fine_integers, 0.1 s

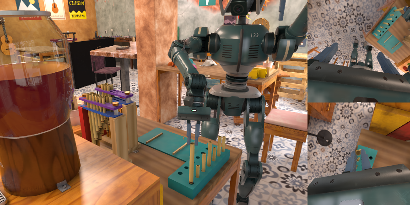R 714 -156 214, 42 4 -91, 11 -99 1, 14. L 492 162 612, 0 0 -100, 0 -100 0, 110. Base. Camera 1423 -69 615, -90 -28 -34, -29 96 -2
71378,-15616,21403,-30435,-1726,-6796,1393,49203,16168,61229,-31415,7,6,11000,0,0,0

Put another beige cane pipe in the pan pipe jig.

70910,-16790,26416,-30488,-1462,-6727,1033,49169,16185,61233,-31417,3,-1,11000,-1,7,0
